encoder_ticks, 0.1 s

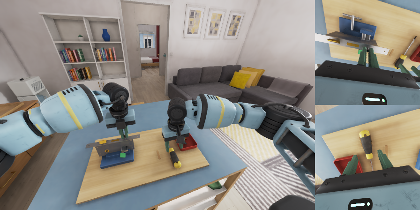R joints 114 43 -91 105 91 -90 65, 484 -202 85, -5 -1 -100, 5 100 -1, 58. L joints 120 8 -89 69 -88 93 -122, 571 13 145, 1 1 -100, -6 -100 -1, 8. Torso joints 416. Base. Camera 195 -27 507, 82 -26 -51, -30 -95 0
3346,2538,1017,3244,3081,1019,2785,58,3413,2133,1037,2828,1052,3106,659,8,416,0,0,2048

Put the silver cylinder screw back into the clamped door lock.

3346,2538,1017,3244,3081,1019,2785,58,3407,2134,1035,2830,1048,3101,660,0,416,0,0,2048
